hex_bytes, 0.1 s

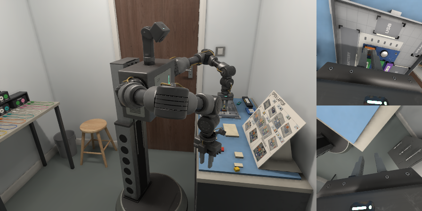R 190 605 719, 0 100 0, 68 0 -73, 31. L 480 658 1405, 0 100 1, -98 0 18, 13. Base. Camera 1509, -2 40 92, 100 4 0

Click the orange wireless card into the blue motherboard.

800800800800800800B778007FC7E5800800800E25800800800
